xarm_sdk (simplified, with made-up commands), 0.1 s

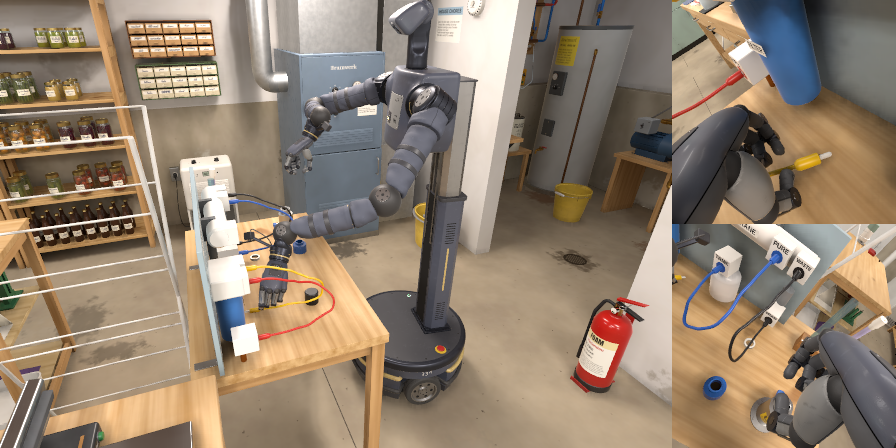R 469 5 271, -3 13 -99, 97 23 0, 8, tips 18 30 106, 18 64 108, 6 43 74, -10 41 66, -21 40 60. L 637 421 26, 28 0 -96, -17 -98 -5, 8, tips 18 -30 107, 18 -64 108, 6 -44 74, -10 -40 66, -22 -39 59. Base. Camera 595 1389 766, -16 -88 -45, -98 19 -1
right.set_servo_cartesian([468.9, 5.2, 271.0, -179.8, -8.0, 103.0])
right.set_gripper_position(71)
right.move_thumb(17.6, 30.3, 106.1)
right.move_index(17.7, 63.7, 107.6)
right.move_middle(6.2, 43.1, 74.0)
right.move_ring(-9.7, 40.5, 66.1)
right.move_little(-21.1, 39.6, 59.6)
left.set_servo_cartesian([636.5, 420.6, 25.9, -177.1, -15.9, -10.6])
left.set_gripper_position(75)
left.move_thumb(17.5, -30.2, 106.6)
left.move_index(17.6, -63.6, 107.9)
left.move_middle(6.1, -43.6, 74.2)
left.move_ring(-9.9, -40.3, 65.8)
left.move_little(-21.7, -38.8, 59.4)
base.move(0.0, 0.0, 0.0)

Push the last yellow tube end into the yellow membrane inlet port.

right.set_servo_cartesian([468.7, 5.3, 271.1, -179.8, -8.0, 103.1])
right.set_gripper_position(72)
right.move_thumb(17.5, 30.3, 106.1)
right.move_index(17.6, 63.3, 107.6)
right.move_middle(6.6, 43.5, 73.5)
right.move_ring(-9.8, 40.7, 65.3)
right.move_little(-20.9, 39.6, 59.7)
left.set_servo_cartesian([638.9, 421.3, 10.7, -176.9, -16.1, -10.6])
left.move_thumb(17.0, -30.2, 106.3)
left.move_index(17.3, -63.5, 107.8)
left.move_middle(6.1, -43.7, 74.4)
left.move_ring(-9.9, -40.3, 66.0)
left.move_little(-21.4, -38.8, 59.3)
